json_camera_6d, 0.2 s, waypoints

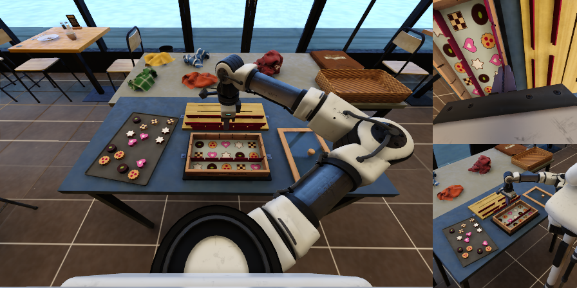R 39 -73 613, 0 61 79, 0 -79 61, 2. Base. Head 0 52. Camera 511, 0 -62 -78
{"arm": {"position": [0.039, -0.073, 0.613], "rotation": [-1.000, 0.001, 0.004, 0.002, -0.792, 0.610], "gripper": 0.002}, "base": [0.000, 0.000, 0.000], "head": [0.000, 0.900]}

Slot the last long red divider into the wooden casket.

{"arm": {"position": [0.039, -0.034, 0.589], "rotation": [-1.000, -0.002, 0.003, 0.003, -0.787, 0.617], "gripper": 0.000}, "base": [0.000, 0.000, 0.000], "head": [0.000, 0.900]}
